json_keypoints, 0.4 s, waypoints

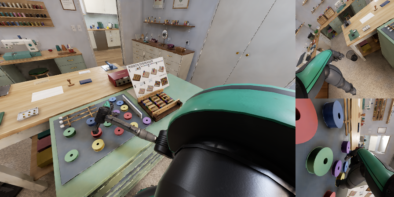R 584 -279 41, 7 -71 -70, 99 11 -1, 46, tips 15 5 124, 15 88 125, 6 44 74, -10 40 66, -21 39 60. L 396 451 455, 0 0 -100, -100 0 0, 96, tips 15 12 123, 21 -106 124, 4 -106 125, -13 -107 122, -28 -104 102. Base. Head -48 37. Camera 102 -64 562, 50 -59 -63, -74 -67 4
{"right": {"points": [575.2, -193.9, 125.0, 551.3, -283.2, 41.7, 616.9, -275.8, 41.0], "thumb": [15.3, 5.0, 124.3], "index": [15.5, 88.2, 125.4], "middle": [6.1, 43.9, 74.1], "ring": [-9.9, 40.3, 66.2], "little": [-21.3, 39.3, 59.5]}, "left": {"points": [396.0, 450.7, 574.8, 338.5, 450.9, 454.6, 454.5, 450.9, 455.1], "thumb": [15.1, 12.0, 123.1], "index": [21.1, -105.7, 124.2], "middle": [4.0, -106.2, 125.3], "ring": [-12.5, -106.9, 121.5], "little": [-28.1, -104.4, 102.2]}, "base": [0.0, 0.0, 0.000], "head": [-0.837, 0.647]}

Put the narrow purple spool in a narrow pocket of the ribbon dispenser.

{"right": {"points": [575.2, -194.1, 106.0, 551.9, -283.3, 22.5, 616.9, -275.8, 21.9], "thumb": [15.3, 5.1, 124.3], "index": [15.5, 88.3, 125.4], "middle": [6.1, 43.8, 73.8], "ring": [-10.0, 40.3, 65.8], "little": [-21.1, 39.3, 59.4]}, "left": {"points": [395.8, 451.0, 574.8, 338.3, 451.2, 454.6, 454.3, 450.9, 455.1]}, "base": [0.0, 0.1, 0.000]}
